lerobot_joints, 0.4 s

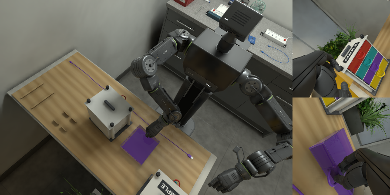R joints 99 6 -131 110 47 -81 108, 474 -49 52, 9 -38 -92, 100 7 6, 4, tips 13 33 104, 19 49 105, 7 49 105, -9 36 47, -19 35 42. L joints 37 73 -28 115 71 -49 7, 542 303 251, 34 -8 -94, -83 44 -34, 15, tips 14 -19 90, 14 -59 92, 6 -36 62, -8 -34 55, -18 -32 50. Torso joints 797. Base. Camera 829 45 1010, -47 -22 -85, -62 78 14
{"right_j1.pos": 98.9, "right_j2.pos": 6.2, "right_j3.pos": -131.2, "right_j4.pos": 109.5, "right_j5.pos": 47.4, "right_j6.pos": -81.2, "right_j7.pos": 107.7, "right_grip.pos": 4, "right_thumb_x.pos": 13.2, "right_thumb_y.pos": 32.8, "right_thumb_z.pos": 103.6, "right_index_x.pos": 19.1, "right_index_y.pos": 49.1, "right_index_z.pos": 105.4, "right_middle_x.pos": 7.1, "right_middle_y.pos": 49.0, "right_middle_z.pos": 105.2, "right_ring_x.pos": -9.0, "right_ring_y.pos": 36.3, "right_ring_z.pos": 47.2, "right_little_x.pos": -18.8, "right_little_y.pos": 35.3, "right_little_z.pos": 42.4, "left_j1.pos": 37.4, "left_j2.pos": 73.3, "left_j3.pos": -27.8, "left_j4.pos": 115.1, "left_j5.pos": 71.1, "left_j6.pos": -48.7, "left_j7.pos": 7.3, "left_grip.pos": 19, "left_thumb_x.pos": 13.8, "left_thumb_y.pos": -19.5, "left_thumb_z.pos": 90.0, "left_index_x.pos": 14.3, "left_index_y.pos": -59.0, "left_index_z.pos": 91.6, "left_middle_x.pos": 5.5, "left_middle_y.pos": -36.1, "left_middle_z.pos": 62.1, "left_ring_x.pos": -8.5, "left_ring_y.pos": -34.0, "left_ring_z.pos": 55.2, "left_little_x.pos": -18.4, "left_little_y.pos": -32.4, "left_little_z.pos": 49.6, "t1.pos": 797.1, "forward.pos": 0.0, "left.pos": 0.0, "turn_left.pos": 0.0}

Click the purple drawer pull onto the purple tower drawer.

{"right_j1.pos": 99.3, "right_j2.pos": 5.0, "right_j3.pos": -132.9, "right_j4.pos": 111.9, "right_j5.pos": 46.6, "right_j6.pos": -81.3, "right_j7.pos": 110.6, "right_grip.pos": 0, "right_thumb_x.pos": 16.3, "right_thumb_y.pos": 65.1, "right_thumb_z.pos": 85.2, "right_index_x.pos": 15.9, "right_index_y.pos": 30.4, "right_index_z.pos": 95.9, "right_middle_x.pos": 3.8, "right_middle_y.pos": 32.7, "right_middle_z.pos": 95.7, "right_ring_x.pos": -9.1, "right_ring_y.pos": 36.5, "right_ring_z.pos": 47.2, "right_little_x.pos": -18.5, "right_little_y.pos": 35.3, "right_little_z.pos": 42.3, "left_j1.pos": 37.2, "left_j2.pos": 73.4, "left_j3.pos": -27.8, "left_j4.pos": 115.1, "left_j5.pos": 71.0, "left_j6.pos": -48.5, "left_j7.pos": 7.3, "left_grip.pos": 19, "left_thumb_x.pos": 13.8, "left_thumb_y.pos": -19.4, "left_thumb_z.pos": 89.9, "left_index_x.pos": 14.3, "left_index_y.pos": -59.7, "left_index_z.pos": 91.4, "left_middle_x.pos": 5.5, "left_middle_y.pos": -36.3, "left_middle_z.pos": 61.7, "left_ring_x.pos": -8.5, "left_ring_y.pos": -34.0, "left_ring_z.pos": 55.4, "left_little_x.pos": -18.1, "left_little_y.pos": -32.4, "left_little_z.pos": 49.6, "t1.pos": 798.0, "forward.pos": 0.0, "left.pos": 0.0, "turn_left.pos": 0.0}
